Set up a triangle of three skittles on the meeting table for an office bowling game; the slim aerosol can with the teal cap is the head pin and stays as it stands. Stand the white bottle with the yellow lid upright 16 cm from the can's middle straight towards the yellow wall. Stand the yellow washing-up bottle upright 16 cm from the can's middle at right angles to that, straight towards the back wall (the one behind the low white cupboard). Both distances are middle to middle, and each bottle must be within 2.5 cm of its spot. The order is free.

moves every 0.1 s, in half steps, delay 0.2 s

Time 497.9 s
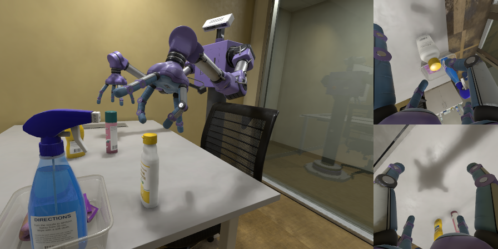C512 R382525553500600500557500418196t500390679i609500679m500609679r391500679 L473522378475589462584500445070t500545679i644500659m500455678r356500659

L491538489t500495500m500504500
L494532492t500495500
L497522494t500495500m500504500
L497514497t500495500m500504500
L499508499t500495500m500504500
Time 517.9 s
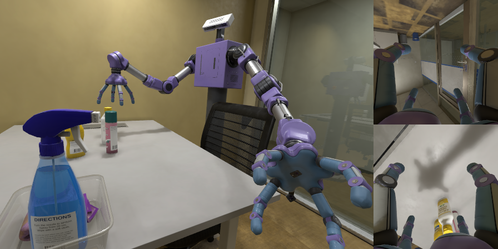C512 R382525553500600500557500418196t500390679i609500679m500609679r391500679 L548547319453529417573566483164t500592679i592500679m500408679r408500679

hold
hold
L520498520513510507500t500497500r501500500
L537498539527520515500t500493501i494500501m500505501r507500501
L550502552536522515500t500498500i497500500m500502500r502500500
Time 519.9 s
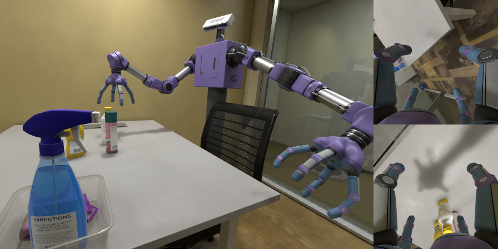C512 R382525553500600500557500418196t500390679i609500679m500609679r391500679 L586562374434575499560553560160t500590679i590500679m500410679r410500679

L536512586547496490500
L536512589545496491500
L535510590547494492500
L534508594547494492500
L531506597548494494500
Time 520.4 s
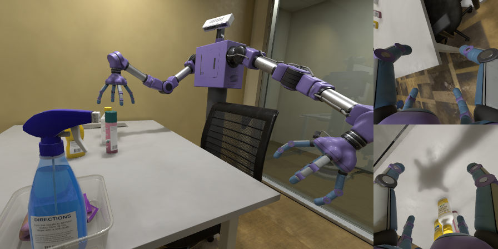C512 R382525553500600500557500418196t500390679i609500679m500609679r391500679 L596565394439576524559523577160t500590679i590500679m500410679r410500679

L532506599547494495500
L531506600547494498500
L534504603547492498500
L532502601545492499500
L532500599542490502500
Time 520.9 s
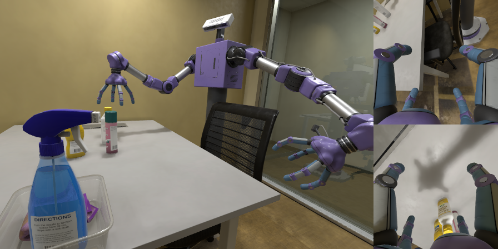C512 R382525553500600500557500418196t500390679i609500679m500609679r391500679 L605567422440561551553483583160t500590679i590500679m500410679r410500679

L531500589540490505500
L529498579534490505500
L525496566528490505500
L523496556524492504500
L517496542518492504500
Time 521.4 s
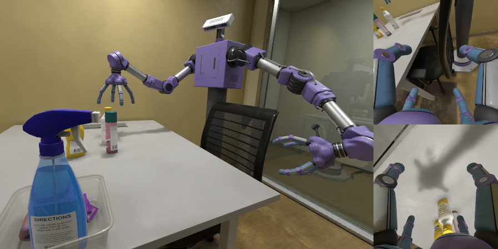C512 R382525553500600500557500418196t500390679i609500679m500609679r391500679 L613567445433541562545456578160t500590679i590500679m500410679r410500679

L513498532514494503500
L512498525510496501500
L507498518507498501500
L504498510
hold
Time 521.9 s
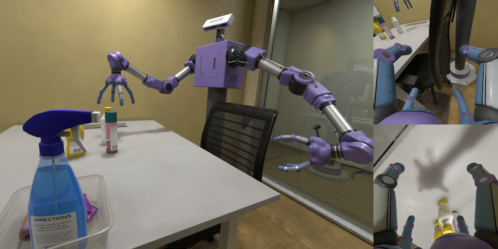C512 R382525553500600500557500418196t500390679i609500679m500609679r391500679 L617566454428531563542447574160t500590679i590500679m500410679r410500679

hold
hold
L496502504t500494499i494500500m500505500r505500500
L490504507
L483504512501500501500i494500500m500505500r505500500
L476506516501502501500t500499500i494500500m500505500r505500500
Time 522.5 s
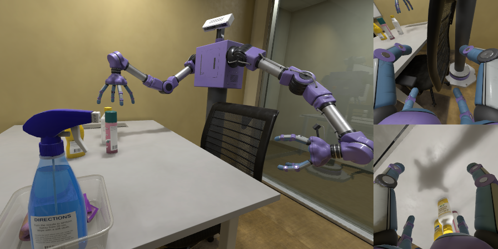C512 R382525553500600500557500418196t500390679i609500679m500609679r391500679 L617566455428530563542446573157t500588679i589500679m500411679r411500679

L468510522500506503500t500499500i494500500m500505500r505500500
L461512523501508504500t500498500i494500500m500505500r505500500
L459512525503506503500t500497500i494500500m500505500r505500500
L462510524503506503500t500496500i494500500m500505500r505500500
L469510523t500496500i494500500m500505500r505500500
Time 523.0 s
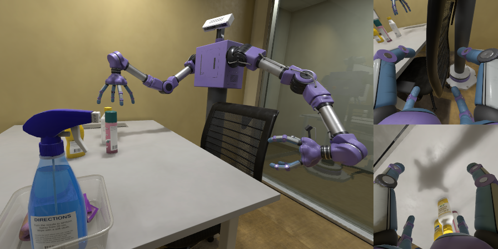C512 R382525553500600500557500418196t500390679i609500679m500609679r391500679 L609568461430527566546446570143t500582678i578500679m500420679r420500679

L475510523t500496500i495500500m500505500r505500500
L482508519t500496500i495500500m500505500r505500500
L486506514t500496500i495500500m500505500r505500500
L490504510t500494500i495500500m500505500r505500500
L494502506i495500500m500505500r505500500
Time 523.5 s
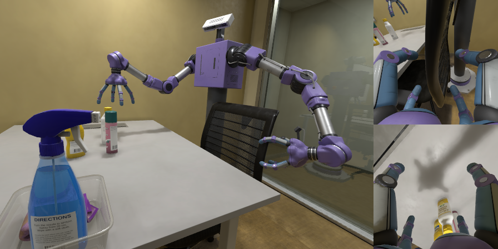C512 R382525553500600500557500418196t500390679i609500679m500609679r391500679 L602570467431526568548446569129t500576678i570500678m500427679r427500679

Lt500495500i495500500m500505500r505500500
L500500500t500495500i495500500m500505500r505500500
Lt500495500i495500500m500505500r505500500
Lt500495500i495500500m500505500r505500500
Lt500495500i495500500m500505500r505500500
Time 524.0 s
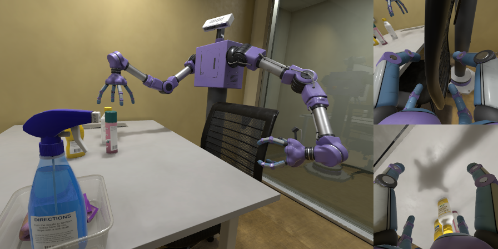C512 R382525553500600500557500418196t500390679i609500679m500609679r391500679 L601571468431526568548446569114t500568678i563500679m500434679r435500679

Lt500495500i495500500m500505500r505500500
Lt500496500i495500500m500505500r505500500
Lt500496500i495500500m500505500r505500500
Lt500496500i495500500m500505500r505500500
Lt500496500i496500500m500505500r505500500
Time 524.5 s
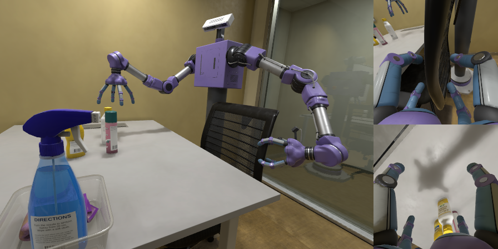C512 R382525553500600500557500418196t500390679i609500679m500609679r391500679 L601571468431526568548446569101t500561678i556500679m500441679r441500679

Lt500496500i496500500m500505500r505500500
Lt500496500i496500500m500505500r505500500
Lt500496500i496500500m500505500r505500500
Lt500496500i496500500m500505500r505500500
Lt500496500i496500500m500505500r505500500
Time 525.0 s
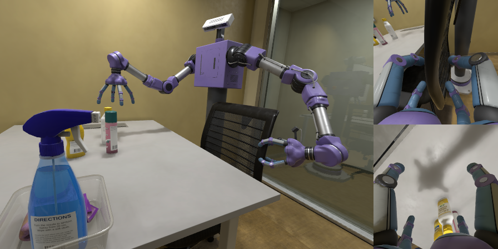C512 R382525553500600500557500418196t500390679i609500679m500609679r391500679 L601571468431526568548446569086t500554678i549500679m500449679r449500679

Lt500496500i496500500m500501500r505500500
Lt500496500i496500500r505500500
Lt500496500i496500500r505500500
Lt500496500i496500500r505500500
Lt500496500i496500500r505500500
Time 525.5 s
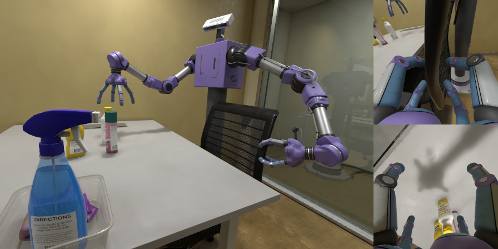C512 R382525553500600500557500418196t500390679i609500679m500609679r391500679 L601571468431526568548446569078t500548678i544500679m500451679r456500679

Lt500496500i496500500r505500500
Lt500496501i501500500r505500500
Lt500496501i501500500r505500500
Lt500496500r505500500
Lt500494500r505500500
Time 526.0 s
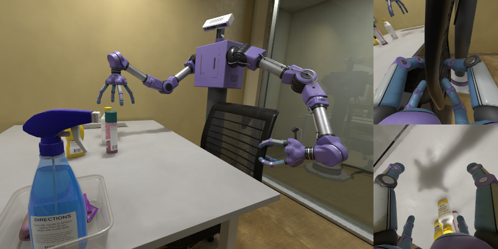C512 R382525553500600500557500418196t500390679i609500679m500609679r391500679 L601571468431526568548446569071t500541679i541500679m500451679r464500679

Lt500494500r505500500
Lt500495500r505500500
Lt500494500r505500500
Lt500495500r505500500
Lt500495500r505500500
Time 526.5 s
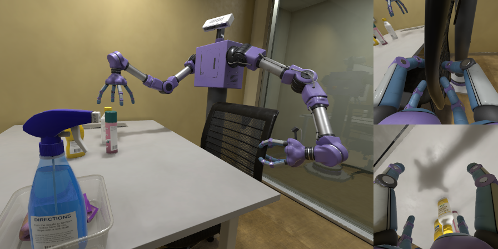C512 R382525553500600500557500418196t500390679i609500679m500609679r391500679 L601571468431526568548446569063t500534679i542500679m500451679r471500679

Lt500494500r505500500
Lt500494500r505500500
Lt500494500r506500500
Lt500494500r506500500
Lt500494500r506500500
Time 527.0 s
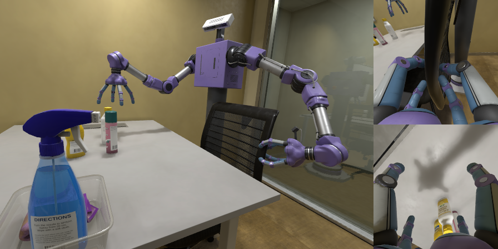C512 R382525553500600500557500418196t500390679i609500679m500609679r391500679 L601571468431526568548446569054t500525679i542500679m500451679r478500679

Lt500494500r501500499
Lt500497497i494500498m499506498r507500496
Lt500489493i481500493m499519494r519500489
Lt500481488i470500487m499531488r530500481
Lt500483490i473501488m499528489r527498483
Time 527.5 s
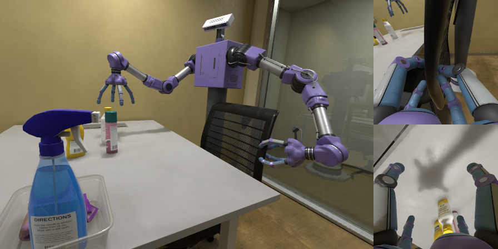C512 R382525553500600500557500418196t500390679i609500679m500609679r391500679 L601571468431526568548446569047t500519679i541500679m501452679r482500679

Lt500486491i476501489m499525490r521494486
Lt500483489i471502486m499530487r523492484
L499500499t500481488i468503484m499533485r526491482
L497500500
L492500500t500484490i471503486m498530487r523490484
L487500502t500482489i468503484m498533486r526489482
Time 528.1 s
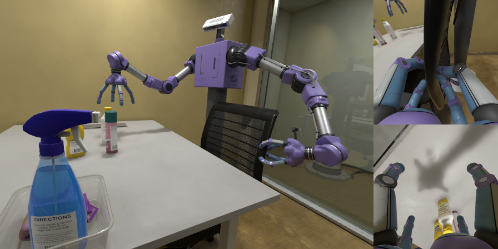C512 R382525553500600500557500418196t500390679i609500679m500609679r391500679 L601571468432526569549446569042t500516677i538499678m501454678r487505677

L479500502i468504484r526488482
L472500503
L465500505r526487482
L460500506500498503500
L458500506m498533485r525486482
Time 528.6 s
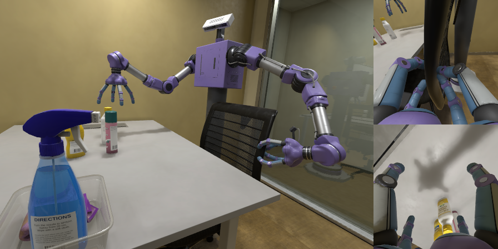C512 R382525553500600500557500418196t500390679i609500679m500609679r391500679 L597571468433527569549446568042t500516677i538499678m502454678r487505677

L455500506501498501500i468505483r525485482
L452500506501500501500
L451500505
L449500506500498503500t501482489i468506484m498534485r525483483
L451500508500498503500
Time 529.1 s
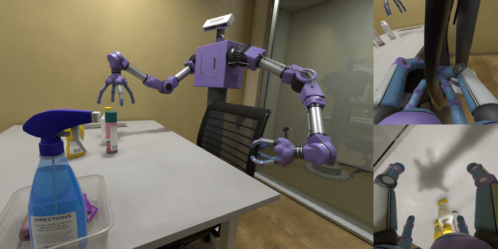C512 R382525553500600500557500418196t500390679i609500679m500609679r391500679 L589571469434527571550446567042t500516677i538499678m502454678r487505677

L451500508500498503500
L451500508500498503500t501483489i468507483r525482482
L451500508500498503500
L451500508t501483489i468508483m497535484r524480482
L452500506
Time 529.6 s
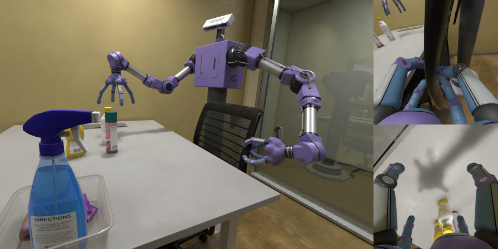C512 R382525553500600500557500418196t500390679i609500679m500609679r391500679 L579571470436527572552446566042t500516677i538499678m502454678r487505677

L452500506t501483490
L453500508
L456500508t501483490i468509483r524480483
L460500506t501484490
L466500503t501483490
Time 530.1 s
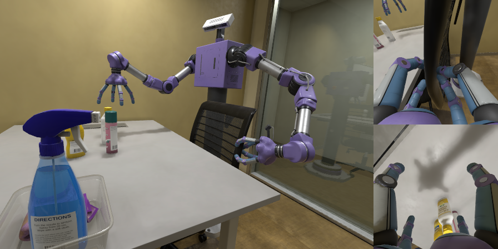C512 R382525553500600500557500418196t500390679i609500679m500609679r391500679 L570571471437527572552445566042t500515677i538499678m502454678r487504677

L472500503t501483490
L476500505t502484490
L480500503t502484490i468510483m496536483
L483500503t502484490
Lt502484490
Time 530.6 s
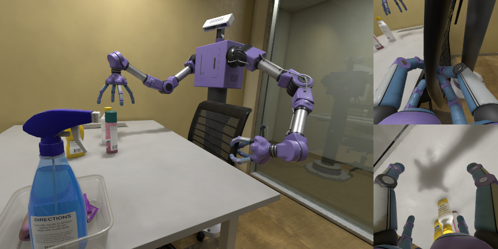C512 R382525553500600500557500418196t500390679i609500679m500609679r391500679 L565571472437527573552445566042t500515677i539499678m502454678r487504677

Lt502484490m495536483
L489500500t502484490
Lt502484490
Lt502486492i471508486m496531487r523488485
L494500500500496503500t501494497i488504495m498513496r509493495
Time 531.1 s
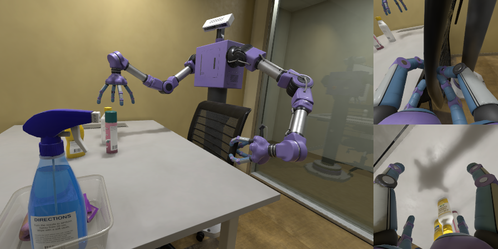C512 R382525553500600500557500418196t500390679i609500679m500609679r391500679 L564571472437527573552446566042t500516677i539499678m502454678r487504677

L499500501500498500500t500501500i501500500m500499500r499500500
L500500500t500503500i503500500m500497500r497500500
L501500501500498500500t500504500i504500500m500496500r495500500
R500500500 Lt500518500i514501500m499486500r476498500
L500500500t500536501i530502500m497471499r462497502
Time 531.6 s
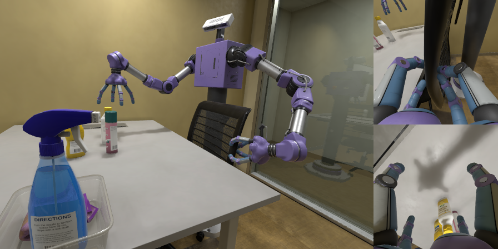C512 R382525554500600500557500418196t500390679i609500679m500609679r391500679 L564571472437527573552445566048t500519677i542498678m503451679r485504677

Lt500533501i526501500m498473500r468497502
Lt500522501i513500500m499487500r475498502
R500500500 Li499500500m500502500
Li493500500m500508500r493499500
Li491500500m499510500
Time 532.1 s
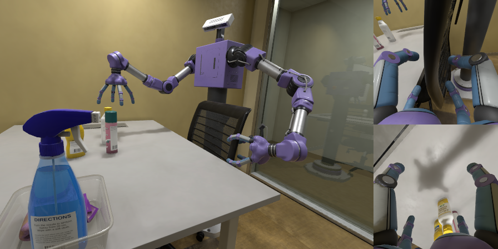C512 R382525553500600500557500418196t500390679i609500679m500609679r391500679 L564571472437527573552445566113t500558679i567500679m501425679r444501679

Li494500500m499510500
Lm500510500
Lm500507500
hold
hold
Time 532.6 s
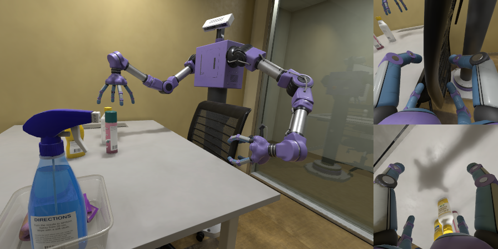C512 R382525553500600500557500418196t500390679i609500679m500609679r391500679 L564571472437527573552445566099t500558679i559500679m500439679r442500679

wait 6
L503498497
L507496493
L513492484
L520488477t500504500i503500500m500497500r496500500
L528484469t500516500i515500500m500485500r484500500
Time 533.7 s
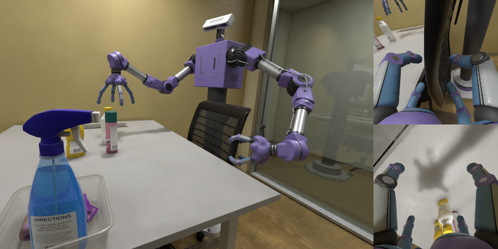C512 R382525553500600500557500418196t500390679i609500679m500609679r391500679 L566570470437527573552445566098t500558679i559500679m500441679r441500679

L536480460i515500500m500485500
L543474450
L549470441
L549470441
L546472447t500501500
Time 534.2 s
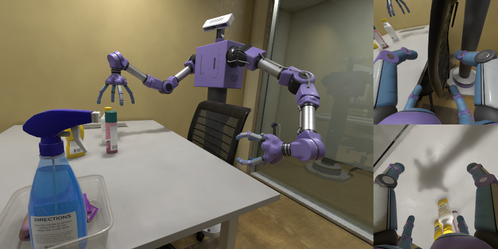C512 R382525553500600500557500418196t500390679i609500679m500609679r391500679 L576564458437527572552446566128t500574679i574500679m500426679r426500679

L541476456
L532480464
L521486476
L511492486
L506498494
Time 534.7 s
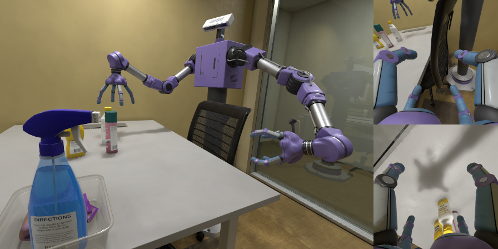C512 R382525553500600500557500418196t500390679i609500679m500609679r391500679 L586558447437527572552446566129t500575679i574500679m500426679r426500679

hold
hold
hold
hold
hold
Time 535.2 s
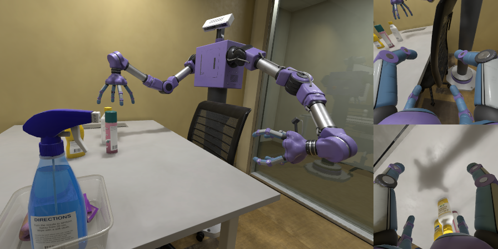C512 R382525553500600500557500418196t500390679i609500679m500609679r391500679 L587558446437527572552446566129t500575679i574500679m500426679r426500679

hold
hold
hold
hold
hold
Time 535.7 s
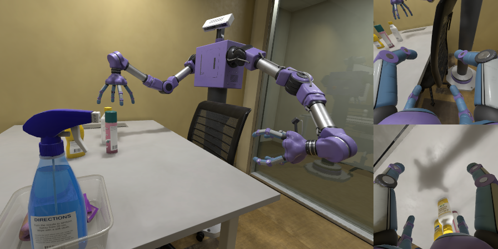C512 R382525553500600500557500418196t500390679i609500679m500609679r391500679 L587558447437527573552445566129t500575679i574500679m500426679r426500679

done
